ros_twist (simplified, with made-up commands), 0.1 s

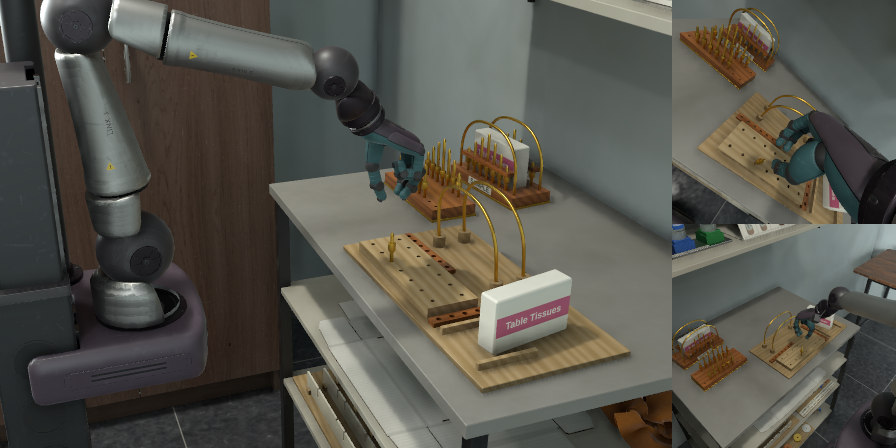R 463 -35 151, 0 0 -100, 99 14 0, 20, tips 16 29 124, 24 64 125, 6 64 125, -10 40 66, -21 39 60. Base. Camera -50 -1226 668, 30 86 -41, 94 -33 0

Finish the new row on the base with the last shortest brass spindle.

twist: {linear: {x: 0.001, y: -0.002, z: -0.042}, angular: {x: 0.00, y: 0.00, z: 0.00}}
gripper: {position: 0.020}
thumb: {thumb_x: 0.000, thumb_y: 0.000, thumb_z: 0.000}
index: {index_x: 0.000, index_y: 0.000, index_z: 0.000}
middle: {middle_x: 0.000, middle_y: 0.000, middle_z: 0.000}
ring: {ring_x: 0.000, ring_y: 0.000, ring_z: 0.000}
little: {little_x: 0.000, little_y: 0.000, little_z: 0.000}
cmd_vel: {linear: {x: 0.000, y: 0.000}, angular: {z: 0.00}}
